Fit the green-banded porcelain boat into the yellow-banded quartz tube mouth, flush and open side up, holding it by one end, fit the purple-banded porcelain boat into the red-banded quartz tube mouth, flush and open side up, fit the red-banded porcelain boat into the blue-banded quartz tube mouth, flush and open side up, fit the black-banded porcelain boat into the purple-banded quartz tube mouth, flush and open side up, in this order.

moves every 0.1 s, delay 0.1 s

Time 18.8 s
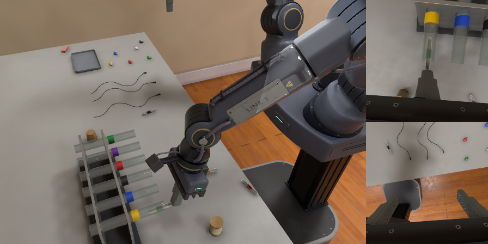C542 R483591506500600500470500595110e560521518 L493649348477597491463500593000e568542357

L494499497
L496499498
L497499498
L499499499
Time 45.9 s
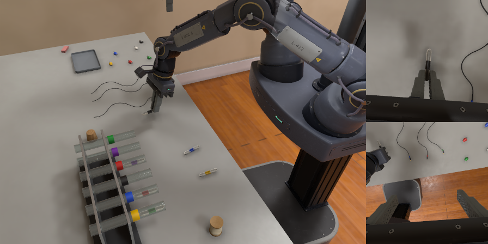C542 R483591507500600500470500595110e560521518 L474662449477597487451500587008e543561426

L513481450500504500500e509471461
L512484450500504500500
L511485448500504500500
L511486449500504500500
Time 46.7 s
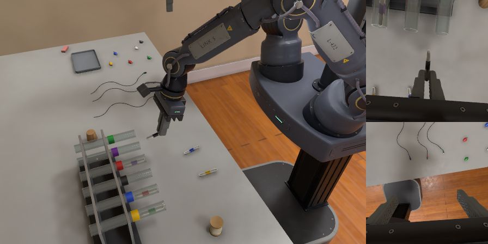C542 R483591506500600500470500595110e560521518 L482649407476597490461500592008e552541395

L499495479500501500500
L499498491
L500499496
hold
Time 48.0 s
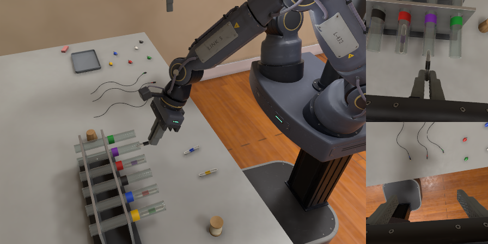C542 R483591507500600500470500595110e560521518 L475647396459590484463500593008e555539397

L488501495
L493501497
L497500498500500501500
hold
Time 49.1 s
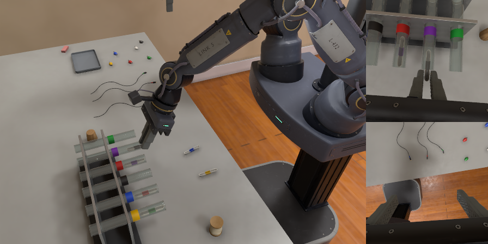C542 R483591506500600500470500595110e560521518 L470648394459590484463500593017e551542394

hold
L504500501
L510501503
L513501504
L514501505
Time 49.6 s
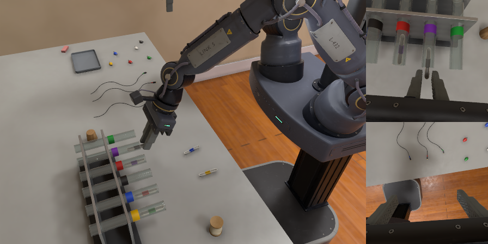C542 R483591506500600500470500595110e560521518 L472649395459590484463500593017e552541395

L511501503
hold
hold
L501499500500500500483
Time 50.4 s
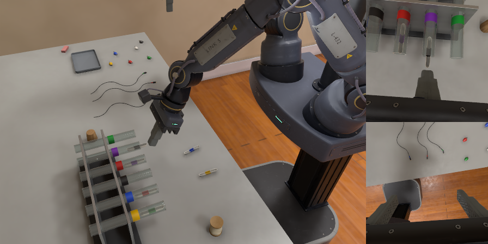C542 R483591506500600500470500595110e560521518 L476649397459590484463500593000e553540398

hold
L501499499
L499499498
L496499497
L492499496
L490499496
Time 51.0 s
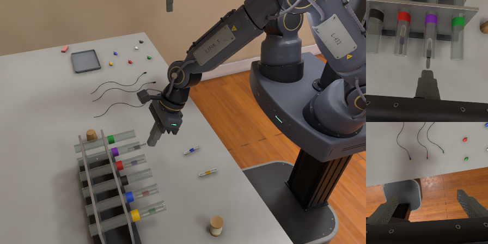C542 R483591506500600500470500595110e560521518 L475649396459590484463500593000e553540397

L492499496
L494499497
L495498498
L498499498
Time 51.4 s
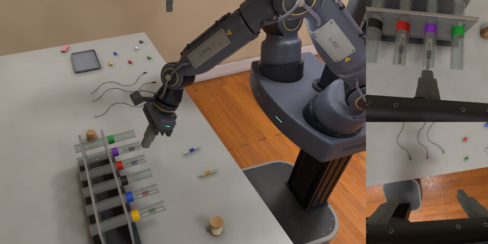C542 R483591506500600500470500595110e560521518 L471649395459590484463500593000e551542395

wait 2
L501499500
hold
L502499500
L508498502
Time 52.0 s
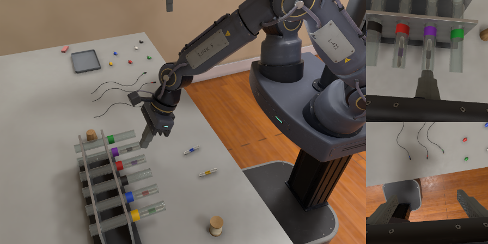C542 R483591506500600500470500595110e560521518 L470649394459590484463500593000e551543395

L516496506500500500518e507492502
L527491511
L535485513500500500534
L537482513
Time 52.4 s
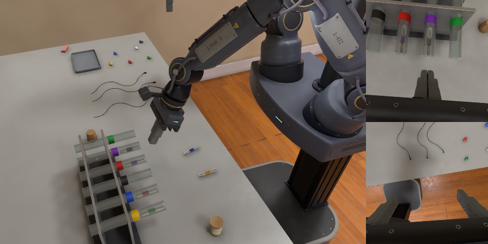C542 R483591506500600500470500595110e560521518 L478646398459590484463500593008e555538396

L532481512500499500535
L522485509
L514490504
L507496501
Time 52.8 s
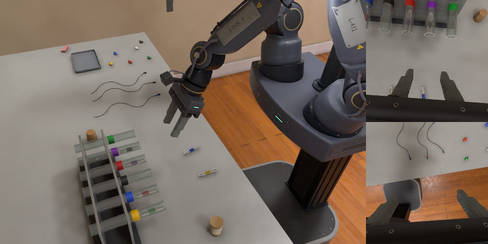C542 R483591507500600500470500595110e560521518 L489640402459589483463500593050e565530400

hold
hold
L501499500
hold
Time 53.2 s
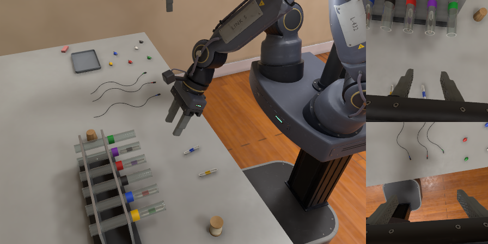C542 R483591506500600500470500595110e560521518 L491639403459590483462500593050e567529400

hold
hold
hold
hold
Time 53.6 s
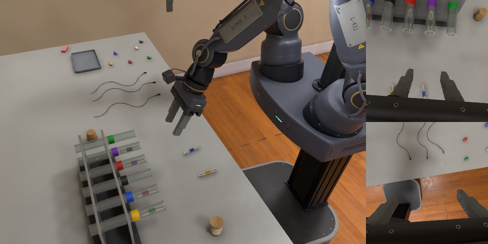C542 R483591506500600500470500595110e560521518 L491639403459590483462500593050e567529400

done
